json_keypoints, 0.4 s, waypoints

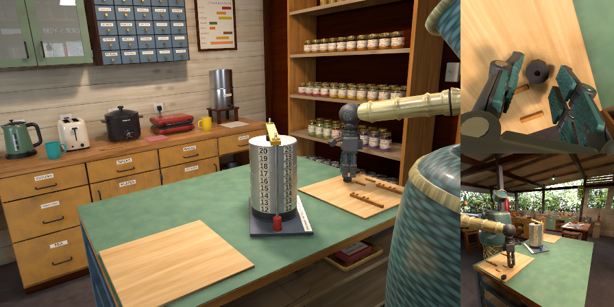R 798 -384 59, 0 1 -100, 83 -56 0, 44. Camera -212 561 529, 88 -38 -27, -41 -91 -6
{"arm": {"points": [797.9, -384.5, 178.9, 771.6, -365.7, 59.0, 825.2, -401.4, 58.9]}}

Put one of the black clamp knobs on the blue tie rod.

{"arm": {"points": [798.1, -383.6, 164.5, 773.9, -361.9, 44.6, 822.2, -404.6, 44.5]}}
